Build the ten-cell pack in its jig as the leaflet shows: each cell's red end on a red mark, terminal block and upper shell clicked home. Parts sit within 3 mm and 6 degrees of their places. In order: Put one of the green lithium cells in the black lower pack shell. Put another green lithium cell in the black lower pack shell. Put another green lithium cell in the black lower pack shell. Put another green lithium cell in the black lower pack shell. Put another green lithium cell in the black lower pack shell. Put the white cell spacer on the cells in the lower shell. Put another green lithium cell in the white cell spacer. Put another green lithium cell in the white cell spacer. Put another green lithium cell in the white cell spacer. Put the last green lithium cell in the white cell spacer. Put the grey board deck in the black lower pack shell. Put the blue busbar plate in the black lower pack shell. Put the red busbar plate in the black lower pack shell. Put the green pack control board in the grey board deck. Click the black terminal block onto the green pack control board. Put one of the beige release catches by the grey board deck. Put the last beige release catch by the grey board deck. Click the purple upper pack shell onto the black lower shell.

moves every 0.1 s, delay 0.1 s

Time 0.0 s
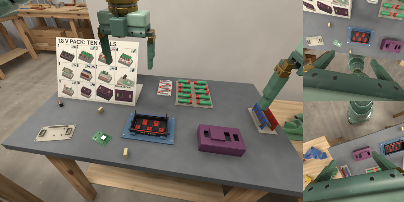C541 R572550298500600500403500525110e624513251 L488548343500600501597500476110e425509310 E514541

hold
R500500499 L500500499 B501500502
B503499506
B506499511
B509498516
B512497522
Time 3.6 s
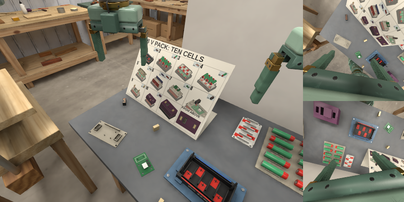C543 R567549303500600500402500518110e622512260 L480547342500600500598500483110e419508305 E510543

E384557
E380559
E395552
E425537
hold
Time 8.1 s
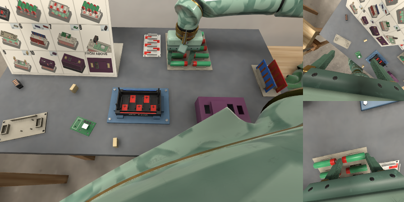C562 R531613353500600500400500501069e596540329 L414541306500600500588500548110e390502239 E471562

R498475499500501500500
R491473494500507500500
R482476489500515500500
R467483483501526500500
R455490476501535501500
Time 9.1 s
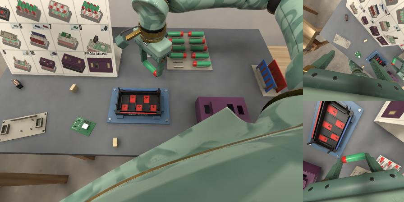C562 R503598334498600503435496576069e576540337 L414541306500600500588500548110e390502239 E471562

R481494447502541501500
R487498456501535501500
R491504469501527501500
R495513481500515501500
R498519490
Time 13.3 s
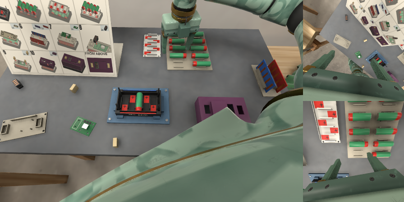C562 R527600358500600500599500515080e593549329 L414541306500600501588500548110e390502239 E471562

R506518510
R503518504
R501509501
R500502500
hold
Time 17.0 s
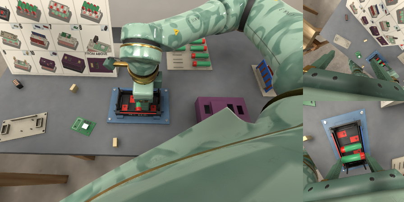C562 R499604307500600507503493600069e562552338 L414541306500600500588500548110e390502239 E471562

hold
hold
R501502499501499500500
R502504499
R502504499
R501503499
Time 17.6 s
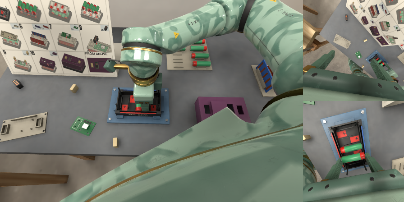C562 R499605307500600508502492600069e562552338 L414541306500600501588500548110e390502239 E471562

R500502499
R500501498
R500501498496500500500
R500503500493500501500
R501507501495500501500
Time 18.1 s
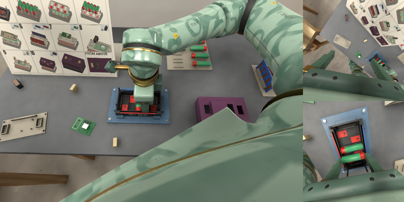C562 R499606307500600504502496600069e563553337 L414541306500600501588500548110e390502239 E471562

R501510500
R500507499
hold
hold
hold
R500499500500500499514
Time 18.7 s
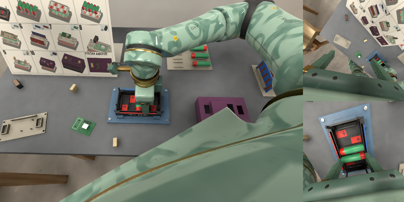C562 R499610307499600501502499600069e565556336 L414541306500600501588500548110e390502239 E471562

R500500500500500499511
hold
hold
R501491500
R502478501
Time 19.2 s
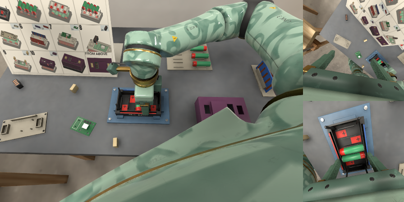C562 R499610307500600501502499600080e565556336 L414541306500600501588500548110e390502239 E471562

R506471505500503501500
R513473510500508500500
R525482520500519500500e534493496
R539492532499533500500e552499487
R549498540499541500500
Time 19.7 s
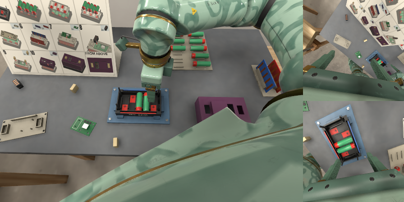C562 R507597314499600501523499597080e573549337 L414541306500600501588500548110e390502239 E471562

R554500544500544499500
R555500545500545499500
R555500546500545499500
R553501543500544499500
R551501541500544499500
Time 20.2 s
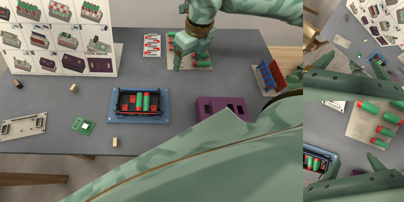C562 R536597339499600500588501547080e604545323 L414541306500600501588500548110e390502239 E471562

R542504534500536500500
R529510525501524500500
R517517515501513499500
R509523507
R503520502
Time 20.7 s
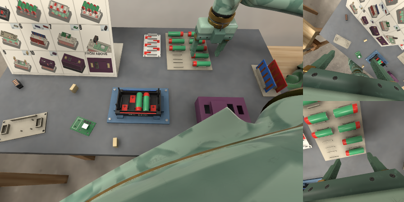C562 R553601352499600500600501501080e614542314 L414541306500600501588500548110e390502239 E471562

R501510500
R500502500
R500500500
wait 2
R501511498500501500500
R501521498
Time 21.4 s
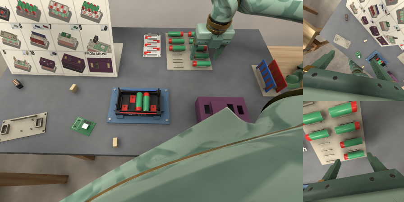C562 R554607353500600500600500501080e614543314 L414541306500600501588500548110e390502239 E471562

R501515499500501500500
hold
hold
R500499499
hold
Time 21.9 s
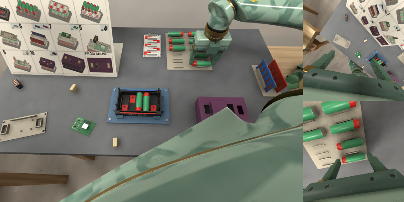C562 R554613353500600500600500499080e614545314 L414541306500600501588500548110e390502239 E471562

hold
R500500499500500500482
hold
R500499500
hold
R500492500
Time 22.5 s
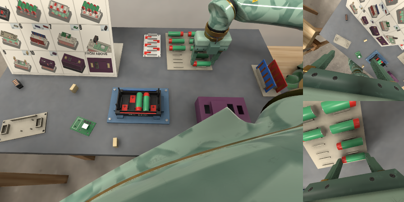C562 R554613353500600500600500499069e614545314 L414541306500600501588500548110e390502239 E471562

R500478499
R496468496500499500490
R490466490500496500500
R481472482500487499500
R472480474501472499500
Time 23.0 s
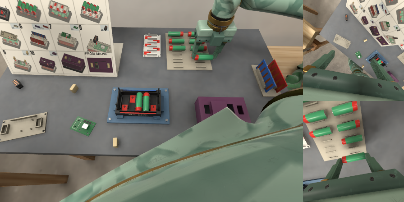C562 R552601351500600500600500502069e614542314 L414541306500600501588500548110e390502239 E471562

R463486466501461499500
R455488459501457499500
R452488456501456498500e464507529
R451488455501456498500e454503532
R450488455501456499500
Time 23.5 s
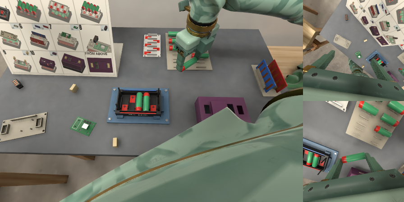C562 R531593332502600504576496565069e602545325 L414541306500600500588500548110e390502239 E471562

R450488454501456499500
R457492460501461499500
R468499470500469499500
R479512481499480500500
R489526490499491501500
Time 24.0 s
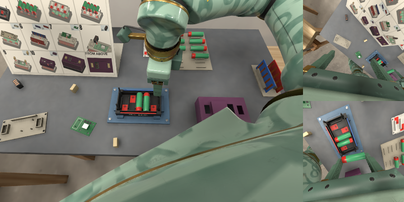C562 R508589310501600508510492599069e571544338 L414541306500600500588500548110e390502239 E471562

R496533495
R499531498
R500522499
R500510500
R500503500
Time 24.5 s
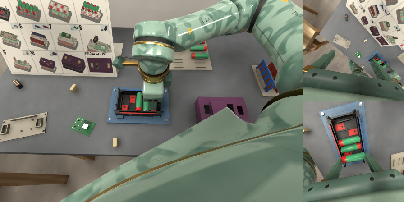C562 R504602307500600507502493600069e568552337 L414541306500600500588500548110e390502239 E471562

hold
hold
hold
R502500499
R503501499501500499500
R503502499
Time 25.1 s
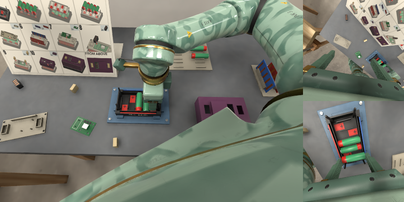C562 R505604307499600507503493600069e569553337 L414541306500600501588500548110e390502239 E471562

R501502499
R500503500
R500503500
R501502498
R500501497499500500500
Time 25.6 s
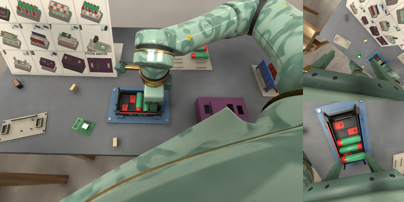C562 R505606307500600508503492600069e569554337 L414541306500600501588500548110e390502239 E471562

R500501498496500500500
R500502500493500501500
R501506500495500501500
R501509500
R500507500
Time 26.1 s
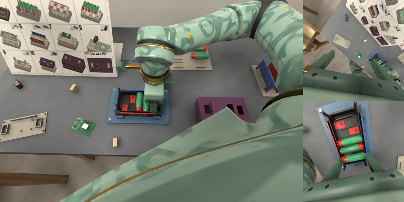C562 R505608307500600501503499600069e571556335 L414541306500600500588500548110e390502239 E471562

hold
hold
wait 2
R500499500500500500514
R500499500500500500511
hold
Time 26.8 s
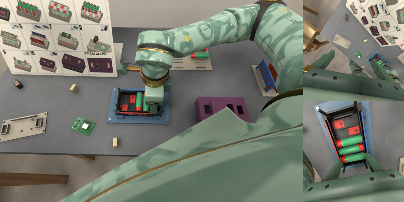C562 R505610307500600501503499600074e572556335 L414541306500600501588500548110e390502239 E471562

hold
R500498499
R500486499
R501471500
R502461503
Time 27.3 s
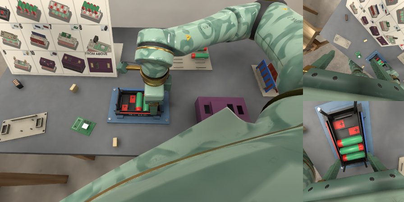C562 R505607307499600501503499600080e571555336 L414541306500600500588500548110e390502239 E471562

R503458507
R506460515
R509465523500504499500
R511475528500517499500
R513485532500532500500
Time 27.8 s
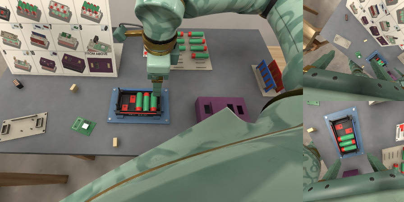C562 R507588312499600501503499600080e575542337 L414541306500600501588500548110e390502239 E471562

R517492544500540500500e526502492
R522496557500544500500
R525499564500544500500
R526500566501544499500
R524502561501545499500
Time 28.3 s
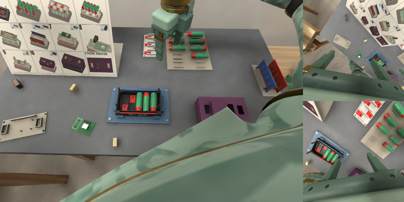C562 R518581340499600500571501571080e588541333 L414541306500600501588500548110e390502239 E471562

R521505554501544499500
R516509541501538500500
R512513530502530500500
R509520524501517499500
R508527522
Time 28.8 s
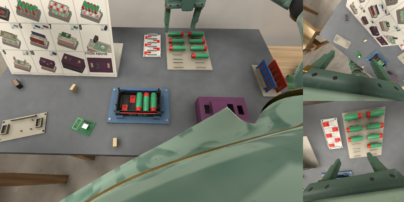C562 R527584365499600499600501509080e590543332 L414541306500600501588500548110e390502239 E471562

R506532517501500500500
R505535512
R503533506
R500528502
R499517500
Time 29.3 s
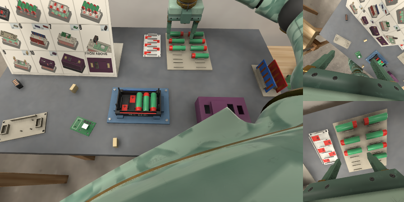C562 R531600374500600499600500499080e589550331 L414541306500600501588500548110e390502239 E471562

R500506500
hold
hold
hold
R500506499
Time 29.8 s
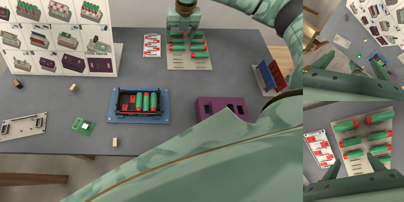C562 R531606375500600500600500499080e589552331 L414541306500600501588500548110e390502239 E471562

R500511499
R500514499
R500513499
R499507499
hold
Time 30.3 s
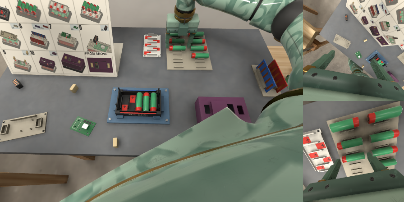C562 R531612375500600500600500499080e588554330 L414541306500600500588500548110e390502239 E471562

R500500500
hold
R500500499500500500482
R500499499
hold
hold
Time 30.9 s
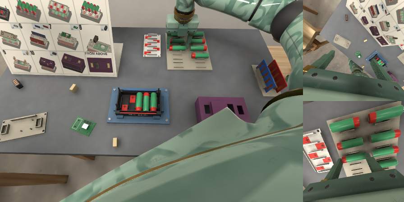C562 R531613375500600500600500499069e588555330 L414541306500600500588500548110e390502239 E471562

R500497500
R500486499500500500490
R499475498
R495471492500496500500
R488475483500490499500
R477481469501479499500
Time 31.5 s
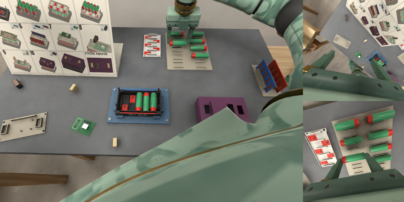C562 R530604373500600500600500502069e589551331 L414541306500600500588500548110e390502239 E471562

R468486456501470499500
R463488449500466499500
R460489446500465499500
R460489447500465499500
R459489447501464499500
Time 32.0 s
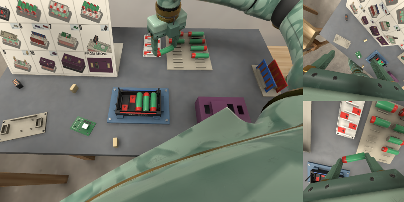C562 R513596350501600503585497553069e583548334 L414541306500600500588500548110e390502239 E471562

R459489446501464499500e458498510
R460489446500465499500
R460489446500465499500
R462490449501466499500
R469497460501472499500
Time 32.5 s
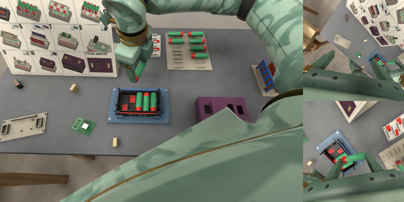C562 R491590321501600506533494594069e559545339 L414541306500600500588500548110e390502239 E471562

R478505472500480500500
R488518484499490500500
R496529492
R499530497
R500525499500500501500e503520497
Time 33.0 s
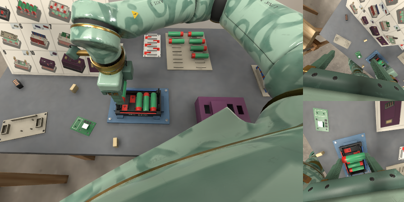C562 R481597308501600507503493600069e544547338 L414541306500600500588500548110e390502239 E471562

R500515500
R500505500
hold
hold
hold
R499501499
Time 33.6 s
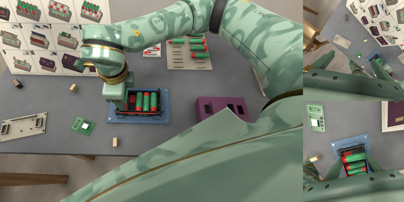C562 R481604308500600507503493600069e545552337 L414541306500600501588500548110e390502239 E471562

R499503499500499500500
R499504499
R500503500
R500502499
R500501498499500500500
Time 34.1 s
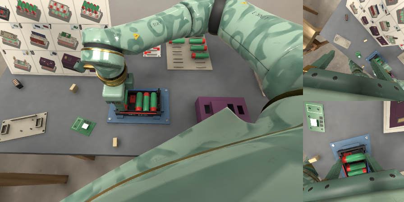C562 R480606308500600507502493600069e545553337 L414541306500600501588500548110e390502239 E471562

R500501498496500500500
R500502500493500500500
R501506500
R501510500
R500507500
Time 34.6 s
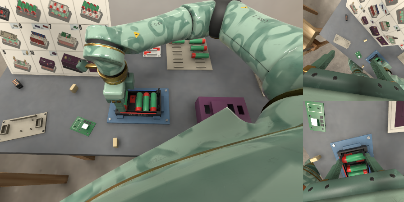C562 R480608307500600500502500600069e546555336 L414541306500600500588500548110e390502239 E471562

hold
hold
hold
R501499499500500500514
R501499499500500500511
hold
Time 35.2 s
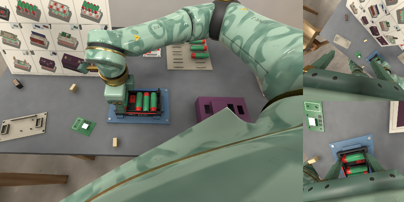C562 R480609307500600500502500600083e546557336 L414541306500600501588500548110e390502239 E471562

R500500500
R500493500
R500480500
R505472503500499500500
R512472509500497500500
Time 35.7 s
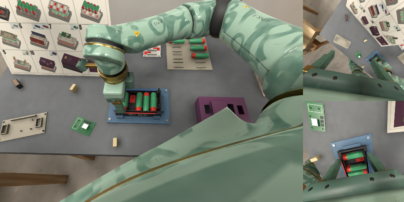C562 R480605308500600500502500600080e546554337 L414541306500600500588500548110e390502239 E471562

R523479517499489500500
R535489526499477500500
R544496533500469500500
R550499537500467500500
R553500539500467499500
